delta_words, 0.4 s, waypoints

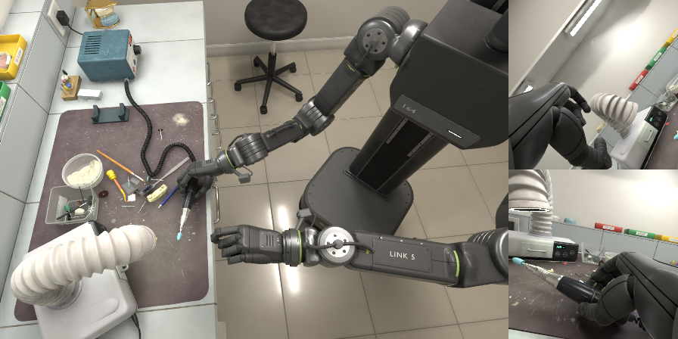R -161 721 282, -44 71 -55, -89 -44 14, 22, tips 13 23 104, 18 57 105, 3 58 105, -11 56 102, -23 57 92. L -53 556 111, -77 63 -10, 64 75 -15, 25, tips 13 -13 91, 13 -66 91, 5 -36 63, -9 -34 55, -18 -33 50. Camera 753, 1 90 44, 100 -1 0

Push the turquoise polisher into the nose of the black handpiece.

R left 6 down 6 near 2 tipaway 10 cw 4 tipright 9 close 15t501524491i499488497m500496499r500496499l500498500 L right 25 up 20 near 3 cw 1 open 1t500500500i500500500m500500500r500500499l501500499
